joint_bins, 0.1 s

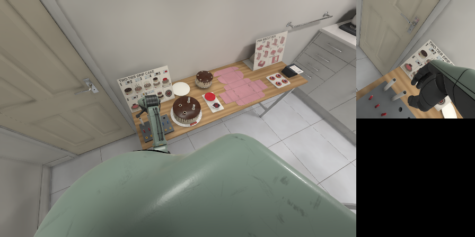R joints 30 12 101 12 -79 -24, 593 -233 984, -1 -6 -100, 100 -10 -1, 30, tips 19 31 149, 31 81 150, 9 81 150, -14 49 80. Torso joints 788. Base. Head -44 60. Camera 79 -45 1751, 36 -35 -87, -69 -72 0

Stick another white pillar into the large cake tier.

128 127 125 128 131 127 68 128 128 128 128 128 128 128 128 128 128 128 128 128 128 128 128 128 128
